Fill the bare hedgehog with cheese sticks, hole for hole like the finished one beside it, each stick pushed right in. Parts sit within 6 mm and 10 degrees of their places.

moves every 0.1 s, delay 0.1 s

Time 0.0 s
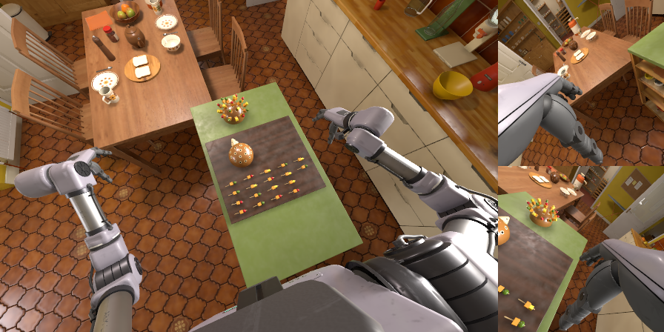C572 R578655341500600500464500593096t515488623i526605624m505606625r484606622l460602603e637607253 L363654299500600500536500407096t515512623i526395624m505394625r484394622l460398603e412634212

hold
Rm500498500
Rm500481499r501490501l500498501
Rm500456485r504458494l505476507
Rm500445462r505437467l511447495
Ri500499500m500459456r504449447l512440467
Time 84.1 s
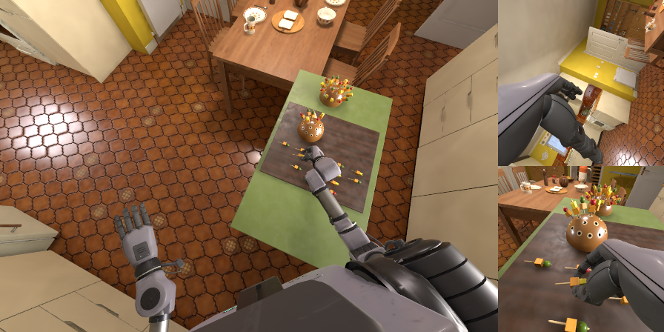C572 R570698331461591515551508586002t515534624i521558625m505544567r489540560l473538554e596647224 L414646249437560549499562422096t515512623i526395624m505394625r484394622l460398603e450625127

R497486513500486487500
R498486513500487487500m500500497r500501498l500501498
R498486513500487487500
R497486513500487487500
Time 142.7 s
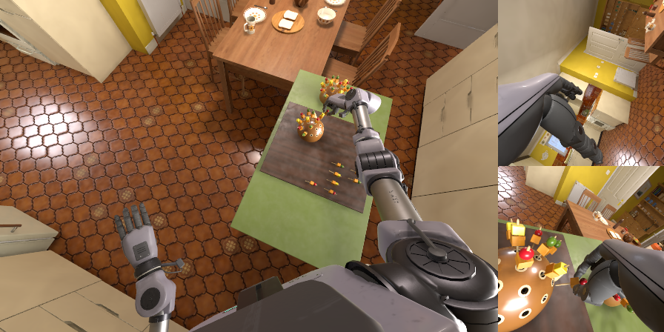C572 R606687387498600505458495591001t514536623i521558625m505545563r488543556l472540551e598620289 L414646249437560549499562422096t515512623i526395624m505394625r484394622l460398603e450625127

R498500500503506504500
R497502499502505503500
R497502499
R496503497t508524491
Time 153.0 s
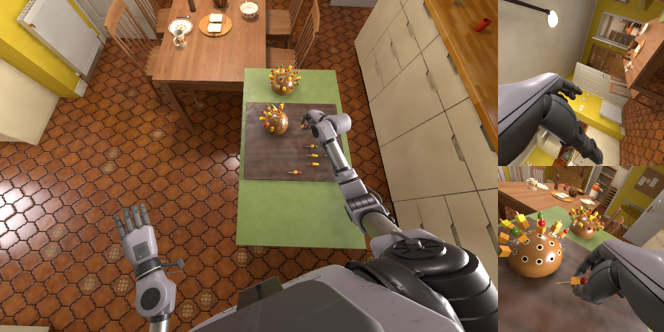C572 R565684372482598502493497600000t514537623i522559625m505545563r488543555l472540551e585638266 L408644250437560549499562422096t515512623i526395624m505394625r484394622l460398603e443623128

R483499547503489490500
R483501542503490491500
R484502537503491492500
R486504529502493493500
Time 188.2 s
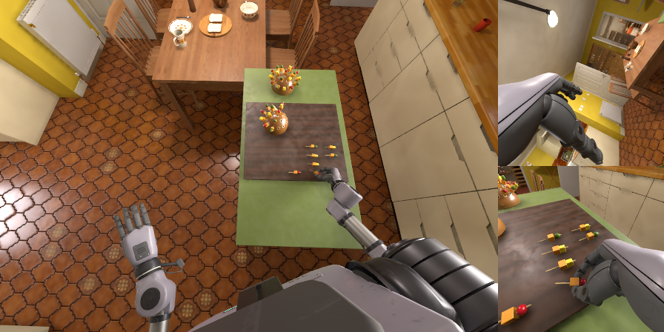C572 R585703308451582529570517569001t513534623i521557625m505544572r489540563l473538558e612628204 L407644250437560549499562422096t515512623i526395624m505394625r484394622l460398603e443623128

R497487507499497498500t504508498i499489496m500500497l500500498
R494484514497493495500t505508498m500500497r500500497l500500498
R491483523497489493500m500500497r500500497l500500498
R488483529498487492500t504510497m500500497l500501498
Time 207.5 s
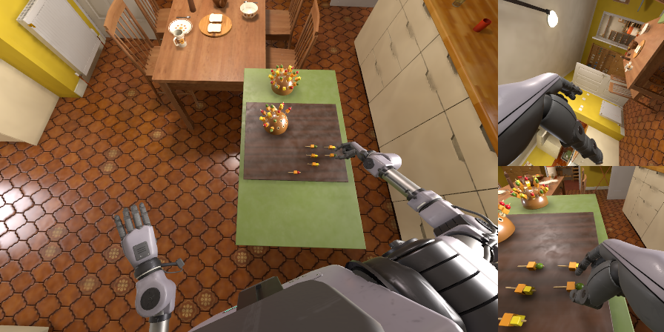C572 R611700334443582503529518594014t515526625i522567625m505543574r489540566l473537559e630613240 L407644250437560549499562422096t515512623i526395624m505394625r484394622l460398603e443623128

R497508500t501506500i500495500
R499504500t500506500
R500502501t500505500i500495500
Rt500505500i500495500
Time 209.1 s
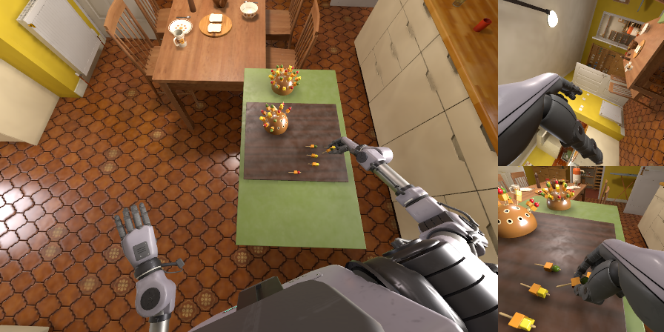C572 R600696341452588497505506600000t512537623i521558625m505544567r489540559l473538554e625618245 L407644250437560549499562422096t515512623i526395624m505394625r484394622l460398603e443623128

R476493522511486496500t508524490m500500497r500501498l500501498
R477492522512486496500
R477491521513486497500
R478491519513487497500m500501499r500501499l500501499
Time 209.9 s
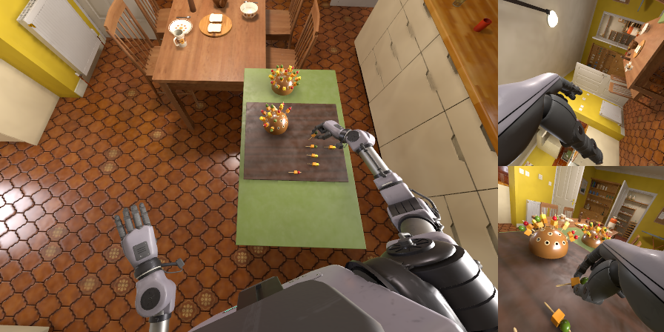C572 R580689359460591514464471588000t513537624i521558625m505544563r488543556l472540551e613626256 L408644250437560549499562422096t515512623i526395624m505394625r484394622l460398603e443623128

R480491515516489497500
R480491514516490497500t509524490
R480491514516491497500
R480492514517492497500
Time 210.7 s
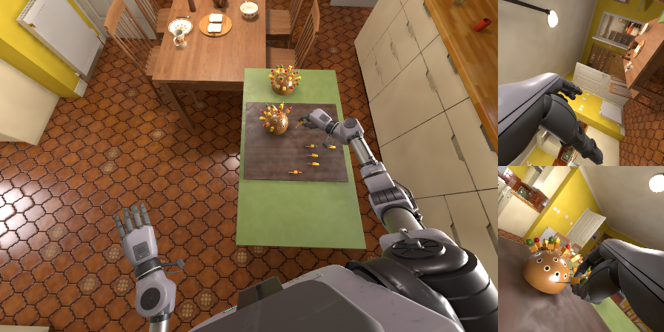C572 R562681373460579546440439552000t515536624i521558625m505545563r488543556l472540551e603630264 L408644250437560549499562422096t515512623i526395624m505394625r484394622l460398603e443623128

R481494512518495497500
R482495513519496497500
R483496512519497496500
R485497510519497496500
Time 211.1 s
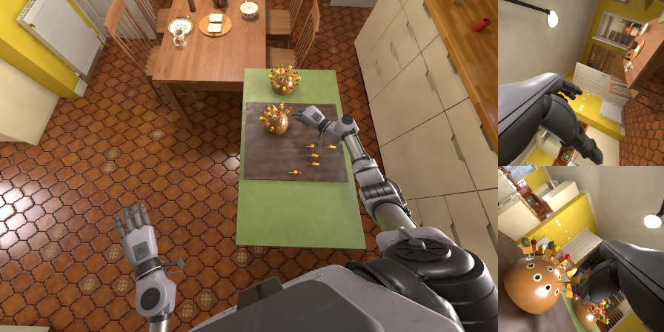C572 R554678379460566564434431529000t515536624i521558625m505545563r488543556l472540551e596631270 L407644250437560549499562422096t515512623i526395624m505394625r484394622l460398603e443623128

R488498508518498496500
R490499506517499496500
R494500503511499497500
R498500501
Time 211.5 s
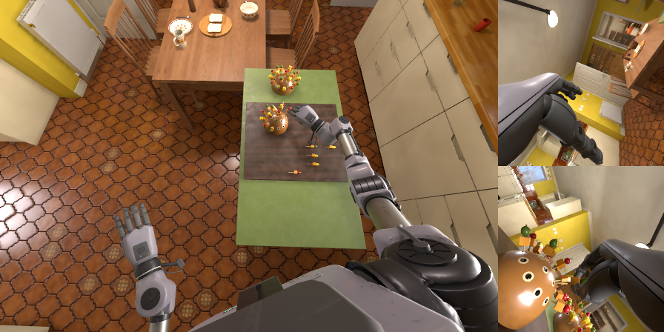C572 R549677382462550578429430510000t515536624i521558625m505545563r488543556l472540551e591631274 L407644250437560549499562422096t515512623i526395624m505394625r484394622l460398603e443623128

hold
hold
R499501501500500499500
R497502501500500498500
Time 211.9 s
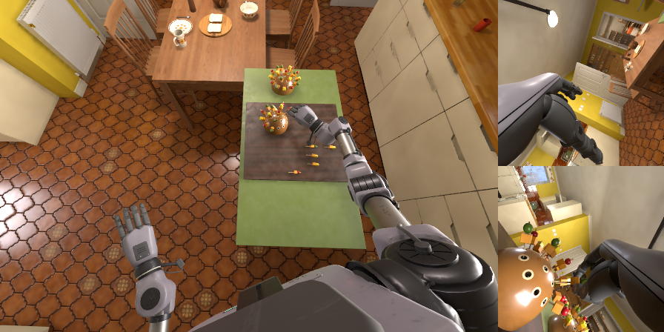C572 R549677383461549578429430508000t515536624i521558625m505545563r488543556l472540551e591631274 L407644250437560549499562422096t515512623i526395624m505394625r484394622l460398603e443623128

R496505501
R496507500
R497505500
hold
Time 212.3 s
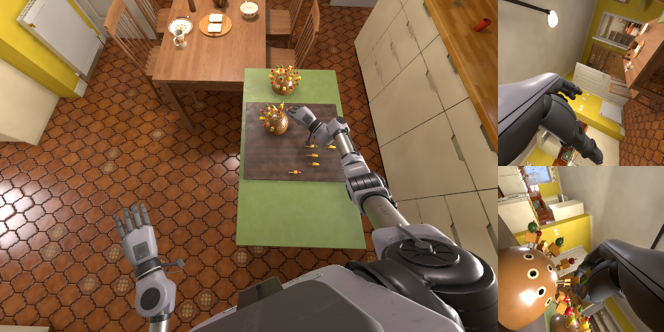C572 R547679383462549578428431508000t515536624i521558625m505545563r488543556l472540551e589631275 L408644250437560549499562422096t515512623i526395624m505394625r484394622l460398603e443623128

hold
R498503498
R498505498
R497508498
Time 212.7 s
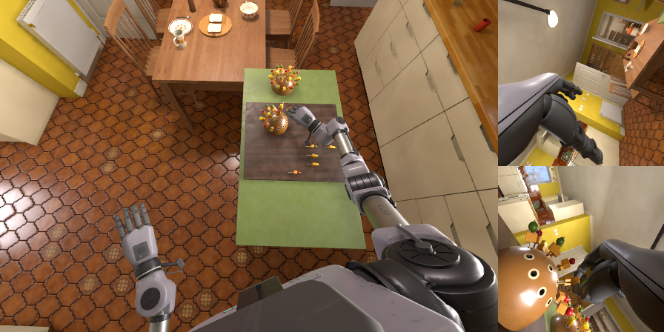C572 R547679383462549578428431508000t515536624i521558625m505545563r488543556l472540551e588631275 L408644250437561549499562422096t515512623i526395624m505394625r484394622l460398603e443623128

R496510498
R495512497
R495512497
R496509497
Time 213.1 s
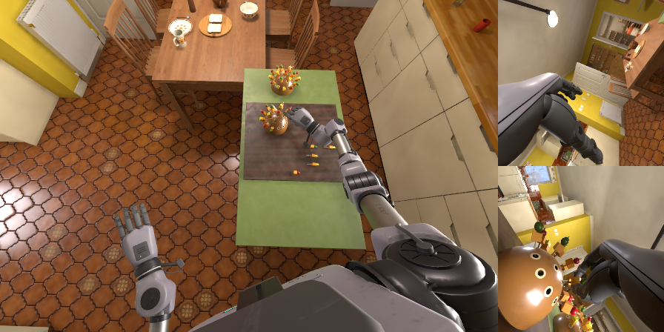C572 R546682383462549578428431508000t514536624i521558625m505545563r488543556l472540551e586631277 L408644250437560549499562422096t515512623i526395624m505394625r484394622l460398603e443623127

hold
hold
R498505498t506518493i499480491
R499503499t502506498i499493497
R500502499t500499500i500501500
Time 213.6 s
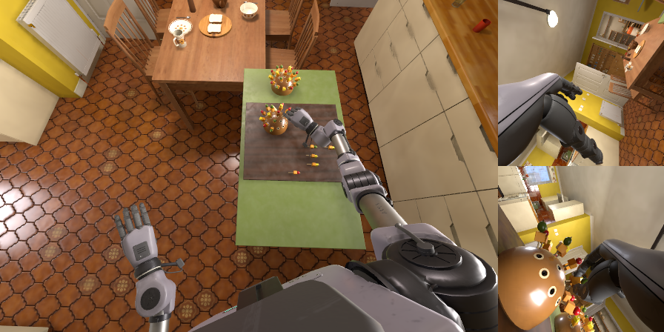C572 R546682383462549578428431508000t514537624i521559625m505545563r488543556l472540551e586631277 L408644250437561549499562422096t515512623i526395624m505394625r484394622l460398603e443623127

R500501500
R500499500t501499500
R501498500t501499500i500500499
R503497498t501498500i500502500
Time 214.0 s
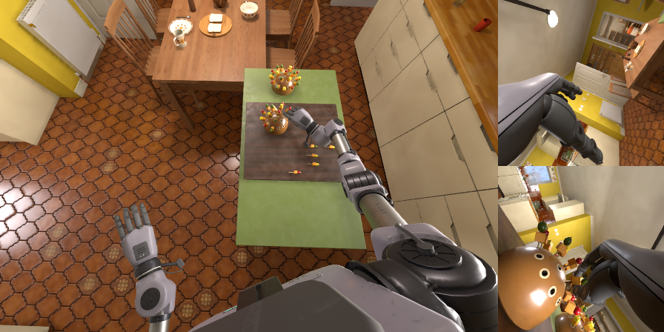C572 R546682383462550578428431509004t513534624i522561625m505545563r488543556l472540551e587631276 L407643250437560549499562422096t515512623i526395624m505394625r484394622l460398603e443622128

R504495496t501494500i500505500m500499503r500499503l500499502
R506493492t501494500i500506500m500499507r500498506l501498505
R507492489499500501500i500503500m500498507r500498508l501498506
R510493488493501504500t501499500i500500501m500500506l500499505
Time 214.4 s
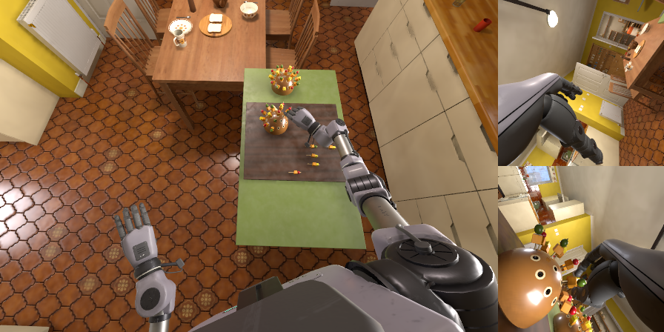C572 R548680380462550578428431509011t514528624i522566625m505543568r488541560l473538554e592632271 L408644250437561549499562422096t515512623i526395624m505394625r484394622l460398603e443623128

R513494489487502506500t500498500i500501500m500500505r500500504l500500504
R516496490484503507500i500501500
R519499491483504507500r500500502
R521501490482504506500
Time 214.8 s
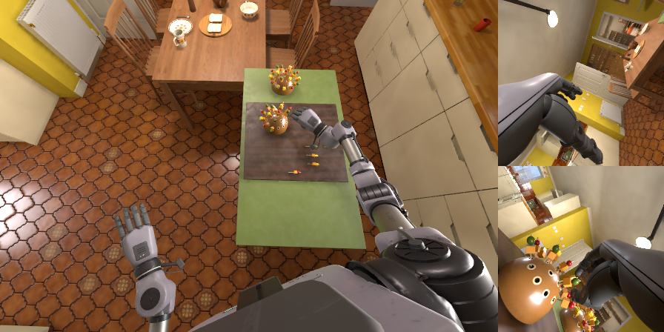C572 R554678375460561569435429525014t515526624i522567625m505543573r489541565l473538559e600631265 L407644250437561549499562422096t515512623i526395624m505394625r484394622l460398603e443622128

R522501490482505505500
R523502490483506505500
R524504490483506505500
R524505490483507505500
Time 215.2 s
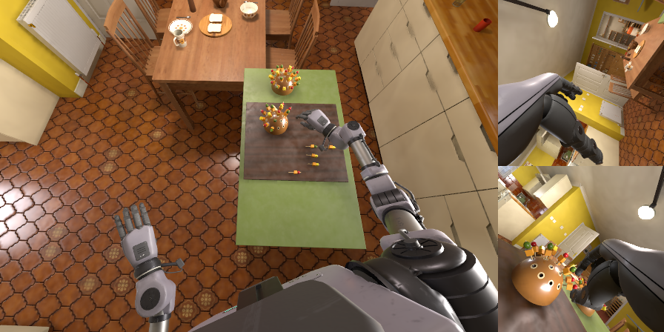C572 R564679370459574554443434549014t515526624i522567626m505543574r489540566l473538559e609628260 L407644250437561549499562422096t515512623i526395624m505394625r484394622l460398603e443622128

R524505490483507505500
R525507489483508504500
R525507489483509504500
R525507489484510504500
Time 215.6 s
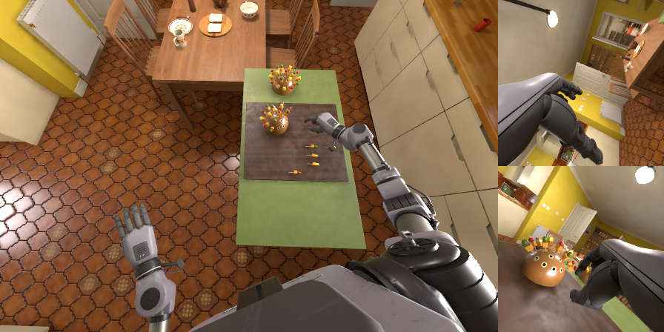C572 R575682365459583538454445570014t515526624i522567626m505543574r489540566l473538559e615624256 L408644250437561549499562422096t515512623i526395624m505394625r484394622l460398603e443623128

R526508489484511504500
R525509489485511504500
R525509488485511504500
R525509488486512505500
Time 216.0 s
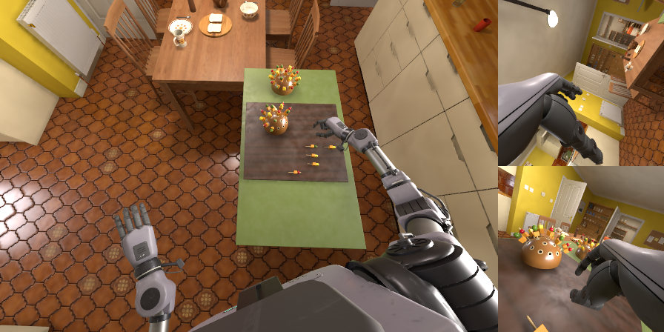C572 R586686359459588524469461587014t515526624i522567626m505543574r489540566l473538559e620621252 L407644250437561549499562422096t515512623i526395624m505394625r484394622l460398603e443623128

R525509489486513505500
R523509489487513504500
R523509489487514504500
R522509489488514504500
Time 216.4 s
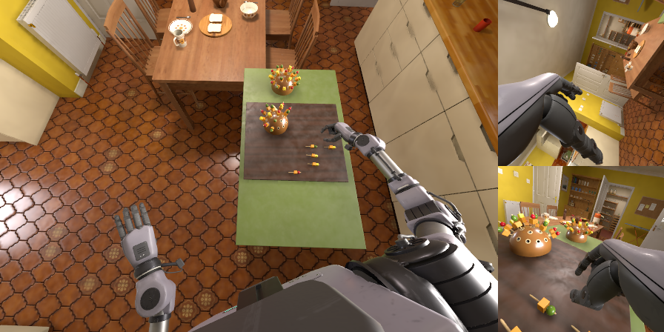C572 R596690354456589514489479597014t515526624i522567626m505543574r489540566l473538559e623618249 L407644250437561549499562422096t515512623i526395624m505394625r484394622l460398603e443623128

R523509490488514505500
R521508490489515505500
R519507490489515505500
R517507491490515506500
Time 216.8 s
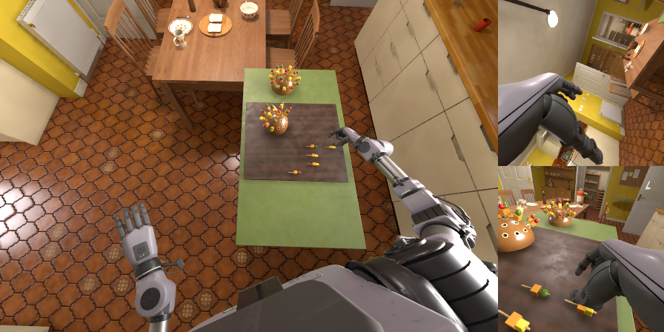C572 R606693349452587509512497599014t515526624i522567626m505543574r489540566l473538559e626617247 L408644250437561549499562422096t515512623i526395624m505394625r484394622l460398603e443623128

R516507492490515506500
R513506494490515507500
R510504495491514507500
R506502497495508505500
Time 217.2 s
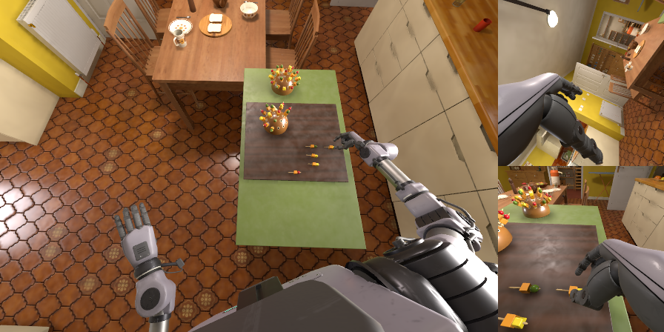C572 R612696346445583507533514593014t515526624i522567626m505543574r489540566l473538559e626616246 L407644250437561549499562422096t515512623i526395624m505394625r484394622l460398603e443623128

hold
hold
hold
R497508500500500499500
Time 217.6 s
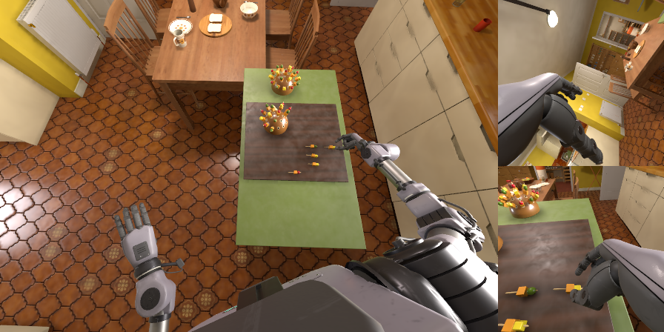C572 R613696345443582508537517591014t515526624i522567626m505543574r489540566l473538559e627616246 L407644250437560549499562422096t515512623i526395624m505394625r484394622l460398603e443623128

R494515500500501499500
R492515499
R495511500t500501500i500498500
R498507501t500504500i499495500
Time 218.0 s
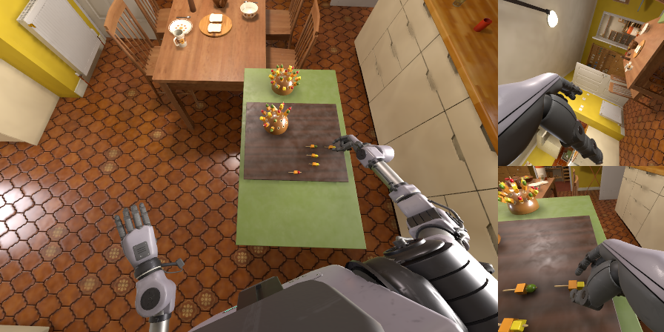C572 R610701345443582508538517591014t515526624i522567626m505543574r489540566l473538559e622621245 L407643250437560549499562422096t515512623i526395624m505394625r484394622l460398603e443623128

R498504501
R500503500i499495500
Rt500503501i499495500
R500501500i499495500
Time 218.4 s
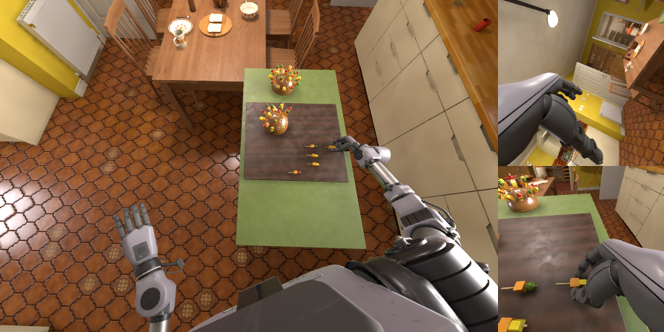C572 R610703345444582508538517591007t515530624i522562626m505543574r489540566l473538559e621623246 L407644250437560549499562422096t515512623i526395624m505394625r484394622l460398603e443623128

Rt500504500i499495500
Rt501502499i500498499
R500499500t501512496i499489496m500500499r500500499l500500499
R500495500t502521493i498481491m500500497r500500497l500500497
